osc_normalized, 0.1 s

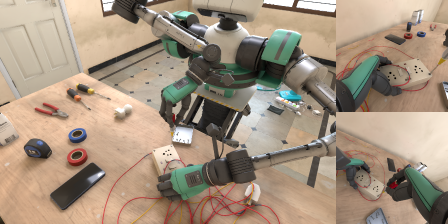R 424 32 156, 14 -2 -99, 89 -45 13, 0, tips 22 40 122, 25 57 126, 4 50 122, -10 41 57, -19 34 62. L 508 103 28, -27 -50 -82, -87 49 -1, 70, tips 16 -4 125, 22 -89 126, 4 -89 125, -12 -90 121, -28 -85 109. Camera 804 295 562, -62 -47 -63, -61 79 1

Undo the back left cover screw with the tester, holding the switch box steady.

[-0.001, 0.000, -0.005, 0.002, 0.000, 0.030, 1.00, 0.000, 0.000, 0.000, 0.000, 0.000, 0.000, 0.000, 0.000, 0.000, 0.000, 0.000, 0.000, 0.000, 0.000, 0.000, 0.000, 0.000, 0.000, 0.000, 0.000, 0.000, -0.14, 0.000, 0.000, 0.000, 0.000, 0.000, 0.000, 0.000, 0.000, 0.000, 0.000, 0.000, 0.000, 0.000, 0.000, 0.000]
